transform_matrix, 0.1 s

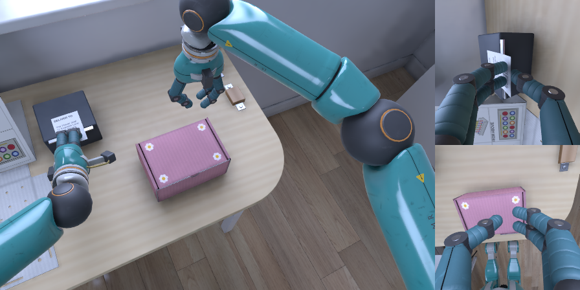R 661 -87 201, 3 0 -100, -2 -100 0, 13, tips 0 -16 145, 12 15 146, -12 15 146. L 725 173 82, 83 -7 -55, -55 4 -83, 1, tips 0 10 146, 12 -8 147, -12 -8 147. Base. Camera 309 84 746, 39 -28 -88, -41 -91 11
right matrix: 0.999 -0.018 0.030 0.661 -0.018 -1.000 -0.003 -0.087 0.030 0.003 -1.000 0.201; gripper: 0.013; thumb: 0.000 -0.016 0.145; index: 0.012 0.015 0.146; middle: -0.012 0.015 0.146
left matrix: -0.083 -0.550 0.831 0.725 -0.997 0.038 -0.074 0.173 0.009 -0.834 -0.551 0.082; gripper: 0.001; thumb: 0.000 0.010 0.146; index: 0.012 -0.008 0.147; middle: -0.012 -0.008 0.147
base: 0.000 0.000 0.000

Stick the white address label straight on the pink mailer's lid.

right matrix: 0.998 0.052 0.038 0.662 0.052 -0.999 -0.005 -0.086 0.038 0.007 -0.999 0.202; gripper: 0.014
left matrix: -0.083 -0.551 0.830 0.726 -0.997 0.038 -0.074 0.173 0.009 -0.834 -0.552 0.082; gripper: 0.000; thumb: 0.000 0.008 0.145; index: 0.012 -0.005 0.146; middle: -0.012 -0.007 0.147
